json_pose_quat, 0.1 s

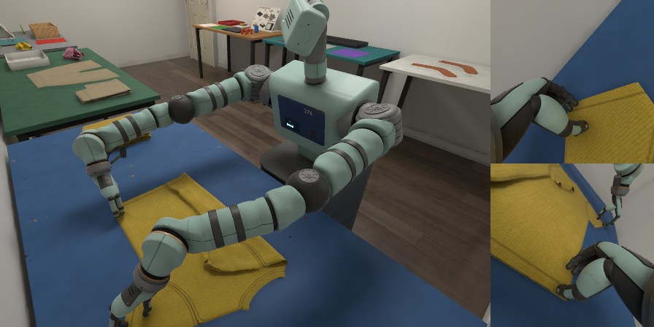R 695 -202 14, 0 0 -100, 15 99 0, 28, tips 12 19 105, 18 60 106, 3 60 105. L 778 140 13, 0 0 -100, -100 2 0, 27, tips 13 -19 104, 18 -59 105, 4 -60 105. Base. Camera 778 483 582, -53 -63 -57, -76 65 0
{"right": {"position": [0.695, -0.202, 0.014], "rotation": [0.000, -0.077, -0.997, 0.000], "gripper": 0.028, "thumb": [0.012, 0.019, 0.105], "index": [0.018, 0.060, 0.106], "middle": [0.003, 0.060, 0.105]}, "left": {"position": [0.778, 0.140, 0.013], "rotation": [0.001, 0.700, -0.714, 0.001], "gripper": 0.027, "thumb": [0.013, -0.019, 0.104], "index": [0.018, -0.059, 0.105], "middle": [0.004, -0.060, 0.105]}, "base": [0.000, 0.000, 0.000]}

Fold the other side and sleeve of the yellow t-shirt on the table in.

{"right": {"position": [0.696, -0.202, 0.011], "rotation": [0.001, -0.076, -0.997, 0.001], "gripper": 0.024, "thumb": [0.013, 0.022, 0.104], "index": [0.018, 0.057, 0.105], "middle": [0.003, 0.059, 0.105]}, "left": {"position": [0.777, 0.140, 0.009], "rotation": [0.001, 0.700, -0.714, -0.001], "gripper": 0.026, "thumb": [0.013, -0.022, 0.104], "index": [0.018, -0.058, 0.105], "middle": [0.004, -0.059, 0.105]}}
